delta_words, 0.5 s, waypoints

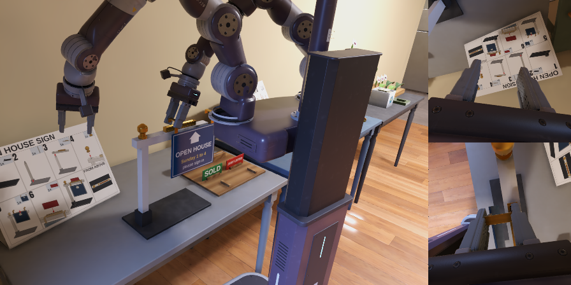R -108 386 1014, -31 90 -31, -71 0 70, 36. L -342 341 824, -26 91 31, -93 -14 -35, 56. Base. Camera 746, 2 40 91, 100 -6 0

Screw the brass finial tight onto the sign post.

R left 30 up 1 near 26 tipaway 0 close 10 L right 0 tipaway 0 B500500500
